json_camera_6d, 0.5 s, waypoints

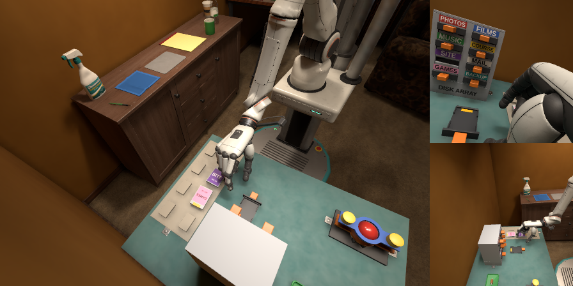R 82 134 728, 4 95 30, -72 24 -66, 40, tips 21 24 176, 22 109 178, 8 62 105, -14 57 94, -31 56 84. Base. Camera 719, -7 -62 -78
{"arm": {"position": [0.082, 0.134, 0.728], "rotation": [0.697, 0.194, -0.690, -0.716, 0.237, -0.657], "gripper": 0.040, "thumb": [0.021, 0.024, 0.176], "index": [0.022, 0.109, 0.178], "middle": [0.008, 0.062, 0.105], "ring": [-0.014, 0.057, 0.094], "little": [-0.031, 0.056, 0.084]}, "base": [0.000, 0.000, 0.000]}

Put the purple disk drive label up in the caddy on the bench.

{"arm": {"position": [0.054, 0.125, 0.737], "rotation": [0.913, -0.154, -0.377, -0.270, 0.464, -0.844], "gripper": 0.040, "thumb": [0.022, 0.023, 0.177], "index": [0.022, 0.109, 0.178], "middle": [0.008, 0.062, 0.105], "ring": [-0.014, 0.057, 0.094], "little": [-0.030, 0.056, 0.084]}, "base": [0.000, 0.000, 0.000]}
